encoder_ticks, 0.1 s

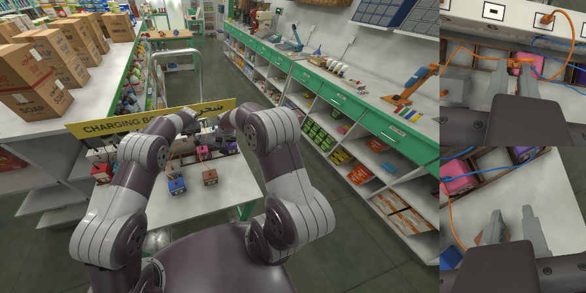R joints -2 1 42 85 -12 32 28, 507 -198 229, 33 -10 -94, -29 -96 0, 26. L joints -27 31 28 57 -21 39 40, 614 -39 241, 50 0 -87, -1 -100 -1, 16. Torso joints 709. Base. Camera 18 -24 784, 64 -19 -75, -29 -96 0
2022,2062,2530,3018,1906,2414,2370,26,1737,2402,2362,2695,1804,2491,2508,16,709,0,0,2048

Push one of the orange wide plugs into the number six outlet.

2023,2062,2529,3019,1908,2415,2368,26,1770,2597,2249,2523,1849,2558,2428,0,709,0,0,2048
